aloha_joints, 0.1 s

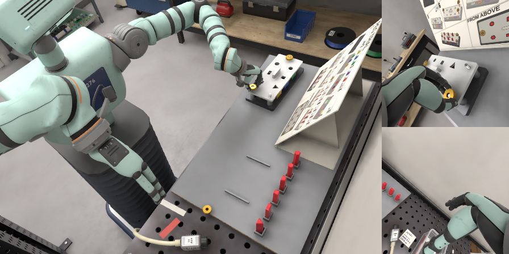R joints 131 60 -90 94 -113 93 -145, 525 -111 402, 0 0 -100, 100 0 0, 81, tips 13 -10 103, 18 89 104, 3 89 105. L joints 15 83 -16 124 88 -124 152, 387 464 84, 0 1 -100, -32 -95 0, 19, tips 13 -23 105, 18 -54 105, 4 -55 105. Torso joints 255. Base. Camera 823 -190 866, -51 38 -78, 75 64 -18
[0.255, 1.452, -0.277, 2.157, 1.540, -2.171, 2.651, 0.23, 0.013, -0.023, 0.105, 0.018, -0.054, 0.105, 0.004, -0.055, 0.105, 2.282, 1.044, -1.571, 1.641, -1.978, 1.626, -2.538, 1.00, 0.013, -0.010, 0.103, 0.018, 0.089, 0.104, 0.003, 0.089, 0.105, 0.255, 0.000, 0.000, 0.000]

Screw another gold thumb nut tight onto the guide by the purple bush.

[0.163, 1.461, -0.195, 2.183, 1.445, -2.045, 2.472, 0.05, 0.014, -0.039, 0.099, 0.018, -0.046, 0.103, 0.004, -0.049, 0.103, 2.283, 1.043, -1.571, 1.641, -1.978, 1.627, -2.538, 1.00, 0.013, -0.010, 0.103, 0.018, 0.089, 0.104, 0.003, 0.089, 0.105, 0.255, 0.000, 0.000, 0.000]
